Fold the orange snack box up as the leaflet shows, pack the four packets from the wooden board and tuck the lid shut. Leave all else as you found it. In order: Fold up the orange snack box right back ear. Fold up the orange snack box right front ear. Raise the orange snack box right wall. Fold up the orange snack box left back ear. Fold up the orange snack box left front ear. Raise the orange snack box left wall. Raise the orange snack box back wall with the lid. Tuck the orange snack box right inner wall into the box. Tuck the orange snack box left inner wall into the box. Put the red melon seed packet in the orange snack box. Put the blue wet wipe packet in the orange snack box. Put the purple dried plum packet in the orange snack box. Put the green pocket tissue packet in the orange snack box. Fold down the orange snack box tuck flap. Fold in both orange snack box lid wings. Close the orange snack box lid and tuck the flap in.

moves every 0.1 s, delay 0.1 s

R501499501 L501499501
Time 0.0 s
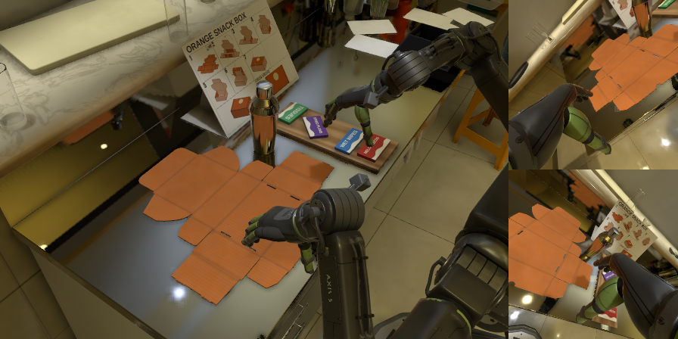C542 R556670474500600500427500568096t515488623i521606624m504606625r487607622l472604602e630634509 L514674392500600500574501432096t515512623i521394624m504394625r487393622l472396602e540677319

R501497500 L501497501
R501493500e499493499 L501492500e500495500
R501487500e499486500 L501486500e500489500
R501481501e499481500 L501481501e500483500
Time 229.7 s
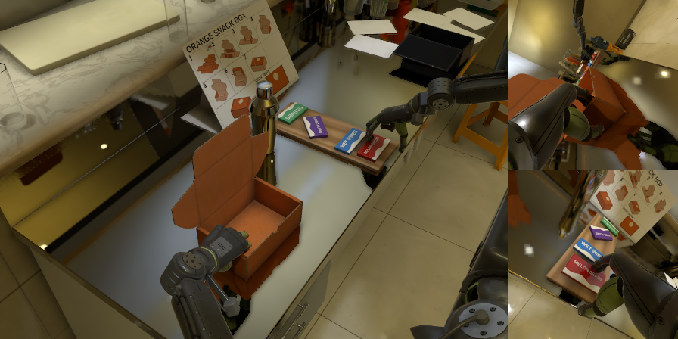C542 R597716519500600499418500558079t515500624i523594626m507594625r490540566l478539560e683640478 L487710417497589546431532435033t515477625i524429626m506429625r490460567l479461560e501669313

hold
R502500498
R504501496m499500500
R505501495
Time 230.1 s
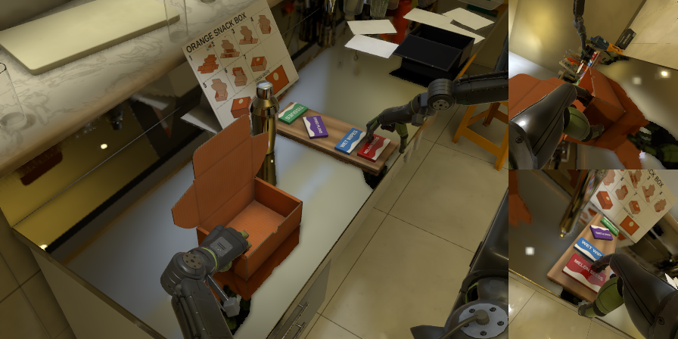C542 R598717519500600500418500558080t515500624i523594626m507595625r490540566l478539560e683640478 L487710417497589546431532435033t515477625i524429626m506429625r490460567l479461560e501669313

R506501495
R506501495m500498501
R507501495
R506501495m500497501
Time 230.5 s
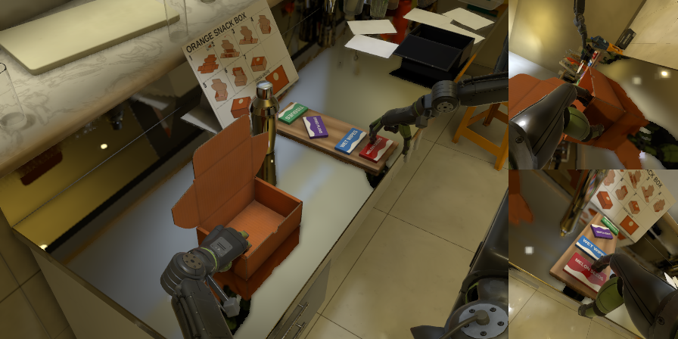C542 R600717517499600500418499558080t515500624i523594626m506596625r490540566l478539560e685637477 L487710417497589546431532435033t515477625i524429626m506429625r490460567l479461560e501669313

hold
Rm500496500
Rm500496500
Rm500496500
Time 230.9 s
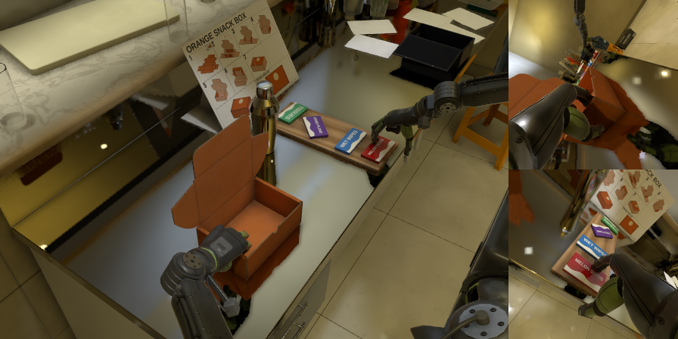C542 R601717517499600500418499558080t515500624i523594626m506594625r490540566l478539560e685637476 L487710417497589546431532435033t515477625i524429626m506429625r490460567l479461560e501669314

R500497499500500500500
R499493499
R493492503500502499500m500499501
R482496508500505499500m500502500
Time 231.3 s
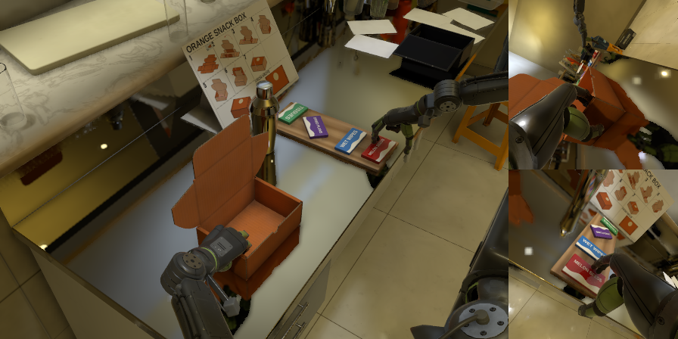C542 R600715517499600500419499558078t515500624i523594626m506591625r490540566l478539560e685637476 L487710417497589546431532435033t515477625i524429626m506429625r490460567l479461560e501669314

R481503509500505500500
R490510505
R498510500m500501500
hold
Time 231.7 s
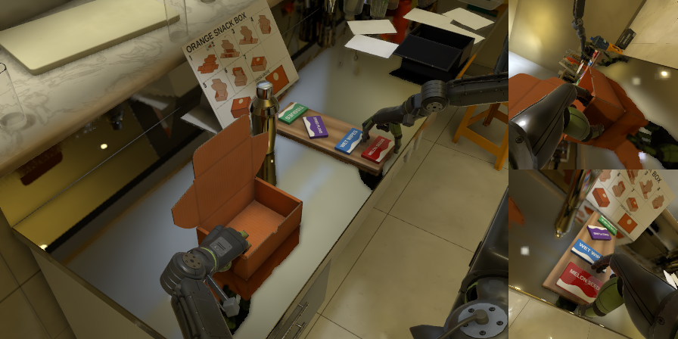C542 R594718520500600500422500562079t515500624i523594626m506593625r490540566l478539560e680642479 L487711417497589546431532435033t515477625i524429626m506429625r490460567l479461560e501669314

hold
hold
hold
hold
hold
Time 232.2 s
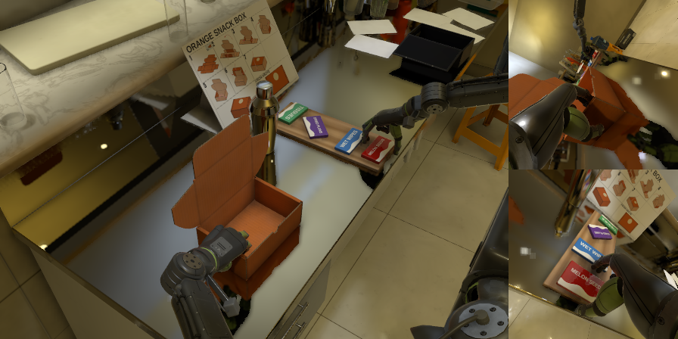C542 R594719520500600500422500562079t515500624i523594626m506594625r490540566l478539560e680643480 L487710417497589546431532435033t515477625i524429626m506429625r490460567l479461560e501669313

R500499499
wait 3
R501499499
R501500499
hold
R500500498
R500500498
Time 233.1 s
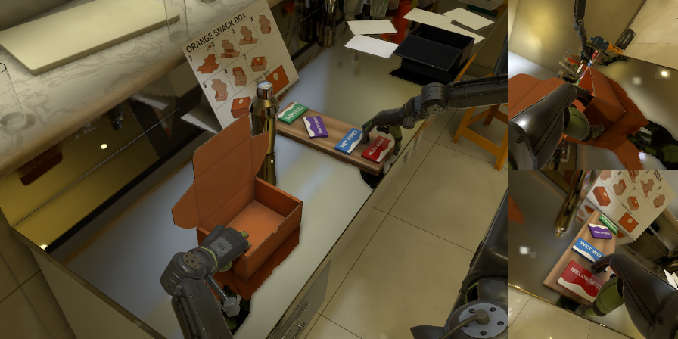C542 R594719520500600500422500562079t515500624i523594626m506594625r490540566l478539560e680643480 L487710417497589546431532435033t515477625i524429626m506429625r490460567l479461560e501669313

R500500499t500506500i500495500m500494500
Rt500512500i500489500m500488500
R500499499t500512500m500488500
Rt500511500i500490500m500488500
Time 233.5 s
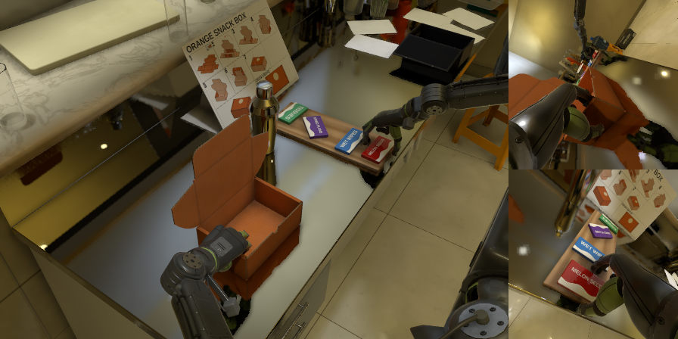C542 R594720520500600500422500562069t515505624i523589626m506588626r490540566l478539560e680643480 L487710417497589546431532435033t515477625i524429626m506429625r490460567l479461560e501669313

Rt500509500i500490500m500495500
Rt500498500i500496500m500500499
Rt500503499i500500499m500498499
Rt501512499i500497499m500494499r500501498l501500498
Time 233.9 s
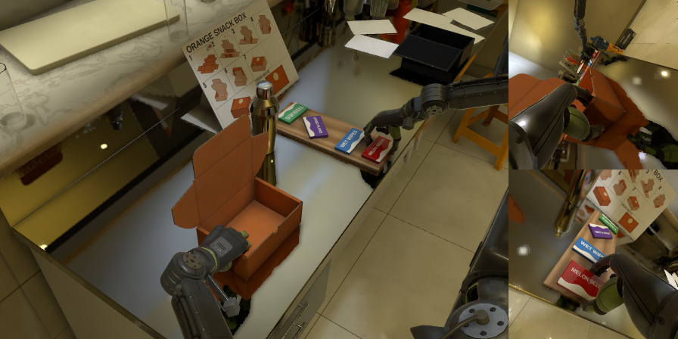C542 R594720520500600500422500562055t515511625i524580626m506581626r490540566l478539560e680643480 L487710417497589546431532435033t515477625i524429626m506429625r490460567l479461560e501669313

R500500499t502521497i499493499m500490498r500500497
R500500499t501520497i499491499m500490498l501500497
Rt501521497i499489499m500488498r500500497
Rr500500497l501500497
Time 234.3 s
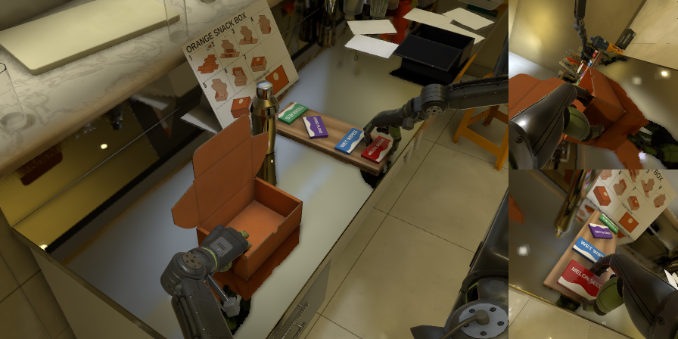C542 R594720520500600500422500562053t515513624i523581625m506581625r490540563l479539557e680643480 L487710417497589546431532435033t515477625i524429626m506429625r490460567l479461560e501669313

hold
Rr500500497l500500498
Rt501521497l500500498
hold
Rr500501497l500501498
R500495499
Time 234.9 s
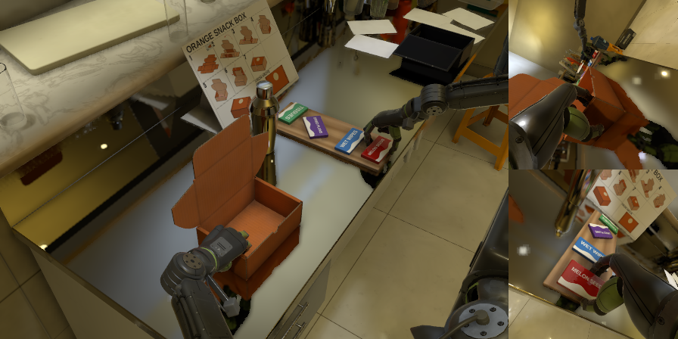C542 R594720520500600500422500562053t515513624i523580625m506580625r490540559l479539553e680643480 L487710417497589546431532435033t515477625i524429626m506429625r490460567l479461560e501669314

R498477496
R494458492r500501499l500501499
R484458483
R472467473
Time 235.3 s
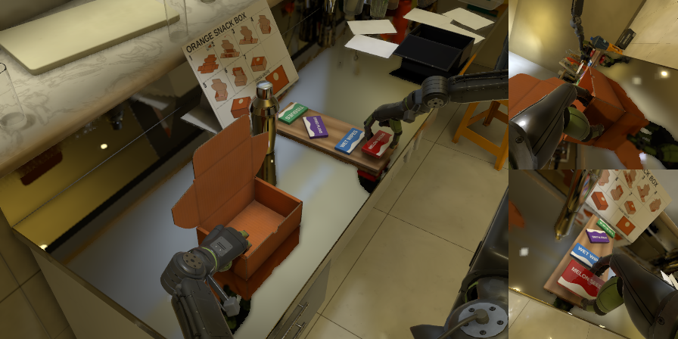C542 R593711519500600500422500562053t515512624i523580625m506580625r490541557l478540552e681641479 L487710417497589546431532435033t515477625i524429626m506429625r490460567l479461560e501669313

R464478467r500502499l500501499
R461486466500500499500
R461489465
R461488464
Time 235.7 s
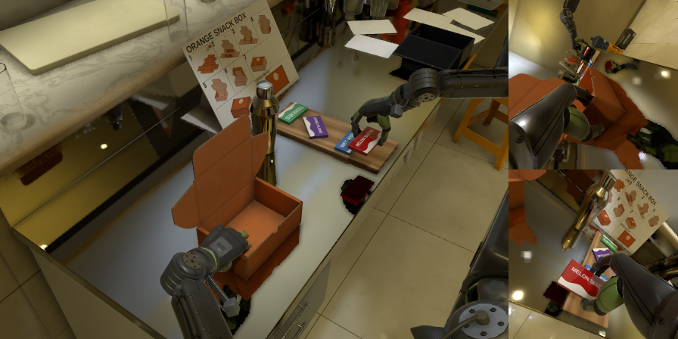C542 R578701506500600500422500562053t515512624i523580625m506580625r490543556l478542551e674646483 L487710417497589546431532435033t515477625i524429626m506429625r490460567l479461560e501669314

R461489464
R460489464e452517510
R460489465500500500500
R460490465
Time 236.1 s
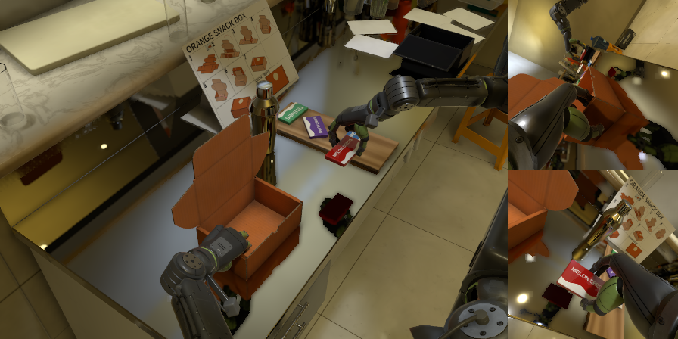C542 R558696489500600500422500563053t515512624i523580625m506580625r490543556l478542551e650657489 L487711417497589546431532435033t515477625i524429626m506429625r490460567l479461560e501669313

R460493465
R460494465
R459496465500501500500
R459497465e446504488
